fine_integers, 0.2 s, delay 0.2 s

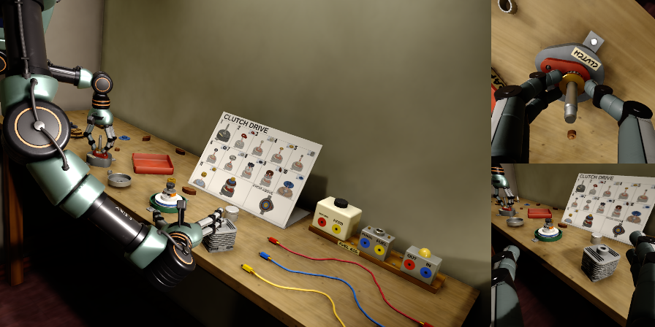R 407 -322 137, 49 87 -7, 87 -48 14, 126, tips 0 -75 146, 12 74 147, -12 74 147. L 333 364 59, 2 -1 -100, -78 62 -2, 25, tips 0 22 146, 12 -20 147, -12 -20 147. Base. Camera 41 -1130 599, 49 81 -33, 87 -46 17
40650,-32191,13742,-16024,-10964,-16234,12610,0,-7489,14559,1151,7365,14673,-1152,7365,14673,33284,36426,5918,-13636,28169,-332,2505,0,2180,14608,1152,-2031,14709,-1151,-2039,14722,0,0,0

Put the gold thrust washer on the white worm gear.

40625,-32194,13754,-16035,-10965,-16221,12610,0,-7487,14559,1152,7361,14675,-1151,7361,14675,33327,36400,10568,-13637,28166,-329,3346,0,2551,14609,1152,-2389,14705,-1152,-2396,14718,2,0,-1
